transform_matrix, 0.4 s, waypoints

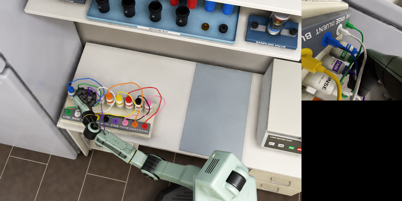R 594 606 900, 93 -28 -23, 29 95 4, 0, tips 20 43 128, 24 68 132, 8 54 76, -14 52 68. Base. Camera -177 210 2530, 41 4 -91, 6 -100 -2
matrix: -0.208 0.294 0.933 0.594 0.107 0.955 -0.277 0.606 -0.972 0.042 -0.230 0.900; gripper: 0.000; thumb: 0.020 0.043 0.128; index: 0.024 0.068 0.132; middle: 0.008 0.054 0.076; ring: -0.014 0.052 0.068
base: 0.000 0.000 0.000

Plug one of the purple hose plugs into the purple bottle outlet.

matrix: -0.217 0.293 0.931 0.595 0.076 0.956 -0.283 0.606 -0.973 0.010 -0.230 0.900; thumb: 0.027 0.069 0.112; index: 0.031 0.041 0.112; middle: 0.008 0.054 0.075; ring: -0.014 0.051 0.067
